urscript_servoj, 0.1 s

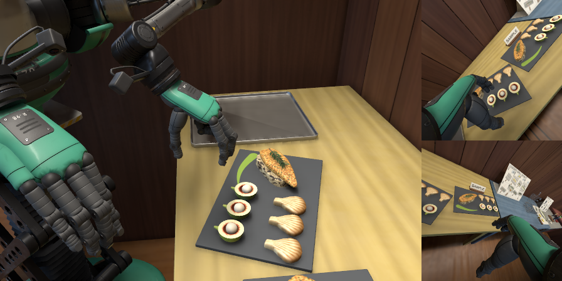R joints 84 63 -65 128 61 -87 61, 466 -183 226, 0 0 -100, 100 0 0, 96, tips 15 -12 123, 21 106 124, 4 106 125, -13 107 122, -28 104 102. L joints 106 38 -102 121 58 -90 103, 464 82 154, 0 1 -100, -95 -32 0, 69, tips 15 -5 125, 24 -89 126, 7 -89 126, -10 -40 66, -21 -39 59. Torso joints 260. Base. Camera 773 -359 504, -47 72 -51, 85 52 -4
servoj([1.4660, 1.1047, -1.1382, 2.2332, 1.0725, -1.5127, 1.0615]) # right
rq_move(0) # right
set_thumb([0.015, -0.012, 0.123]) # right
set_index([0.021, 0.106, 0.124]) # right
set_middle([0.004, 0.106, 0.125]) # right
set_ring([-0.013, 0.107, 0.122]) # right
set_little([-0.028, 0.104, 0.102]) # right
servoj([1.8522, 0.6661, -1.7720, 2.1168, 1.0069, -1.5683, 1.8051]) # left
rq_move(70) # left
set_thumb([0.015, -0.005, 0.125]) # left
set_index([0.024, -0.089, 0.126]) # left
set_middle([0.007, -0.089, 0.126]) # left
set_ring([-0.010, -0.040, 0.066]) # left
set_little([-0.021, -0.039, 0.059]) # left
set_torso([0.260])
set_base([0.000, 0.000, 0.0000])

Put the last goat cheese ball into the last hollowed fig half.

halt
